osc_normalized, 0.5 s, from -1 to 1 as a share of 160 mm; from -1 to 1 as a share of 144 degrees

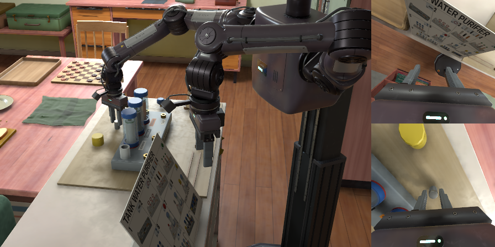R 513 -521 45, 0 0 -100, 50 -87 0, 31. L 468 253 339, 0 0 -100, -17 -99 0, 66. Base. Camera 844 1073 922, -33 -81 -49, -93 37 0

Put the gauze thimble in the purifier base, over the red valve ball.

[-0.001, 0.002, 0.001, 0.001, 0.001, 0.000, 0.58, 0.000, 0.000, 0.000, 0.000, 0.000, 0.000, -0.20, 0.000, 0.000, 0.000]
